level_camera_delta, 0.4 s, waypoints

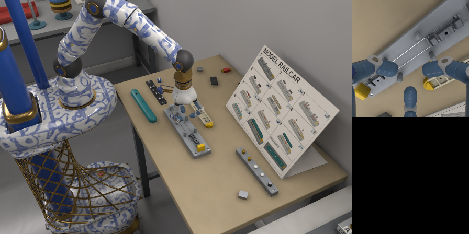R 6 871 964, 2 100 0, 69 -2 72, 35, tips 0 -26 133, 21 13 133, -22 13 132. Base. Camera 950, -2 67 74, 100 3 0

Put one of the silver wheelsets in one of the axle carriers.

R446493604485448498499t500500500i500500500m500500500
